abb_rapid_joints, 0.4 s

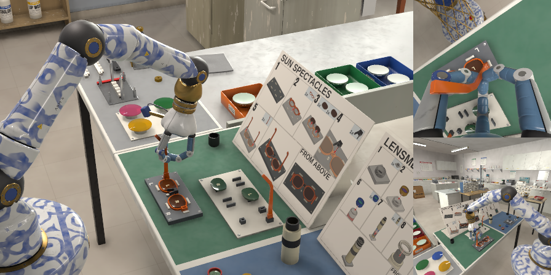R joints -29 43 -10 83 11 73 -16, 480 187 71, -31 -5 -95, 81 51 -29, 0, tips 0 -9 132, 13 2 130, 0 2 128. Torso joints 542. Base. Camera 96 -1145 1033, 29 79 -54, 94 -35 -1
MoveAbsJ [-28.8,42.6,-10.5,83.3,10.7,73.2,-16.3], vmax, fine, tool0;
g_MoveTo 0.1;
Set_thumb [0.0,-9.5,131.9];
Set_index [12.8,1.7,130.1];
Set_middle [-0.3,1.8,128.0];
Set_torso [541.9];
Set_base [0.0,0.0,0.0];

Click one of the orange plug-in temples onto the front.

MoveAbsJ [-28.9,42.4,-10.5,83.9,10.5,72.8,-16.1], vmax, fine, tool0;
g_MoveTo 0.9;
Set_thumb [0.0,-15.5,130.5];
Set_index [12.7,4.6,128.6];
Set_middle [-11.7,6.8,129.1];
Set_torso [540.8];
Set_base [0.1,0.2,0.0];
